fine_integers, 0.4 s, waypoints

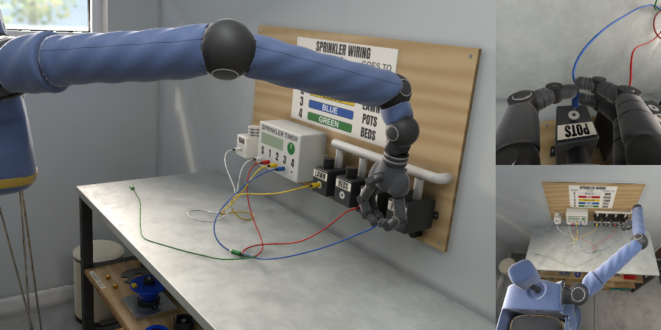R 875 -730 1068, 8 21 -97, -4 98 21, 0, tips 0 -13 159, 15 4 161, -15 11 161. Base. Camera -160 -1661 1583, 53 80 -27, 84 -54 6
87472,-72976,106787,-424,30432,3216,0,0,-1305,15900,1517,374,16104,-1517,1067,16082,0,0,0

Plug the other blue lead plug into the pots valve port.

88982,-72903,106793,-296,30427,3228,0,0,-365,15355,1517,-433,15594,-1517,253,15657,4,1,-2
